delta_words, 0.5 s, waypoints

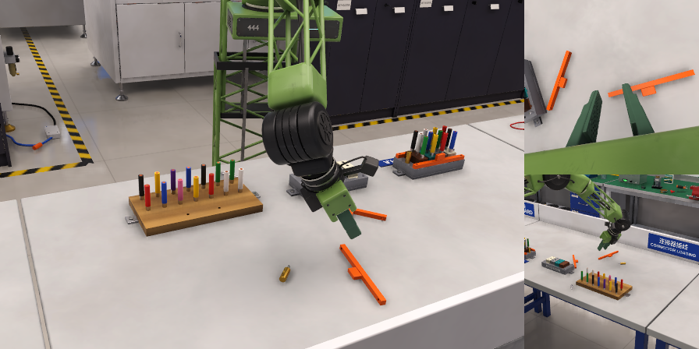R 195 520 810, 49 84 23, 25 11 -96, 35. Base. Camera 583, 3 46 89, 100 -6 0

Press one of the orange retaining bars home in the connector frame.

R left 2 down 27 near 63 tipnear 3 ccw 2 tipright 13 B500500500
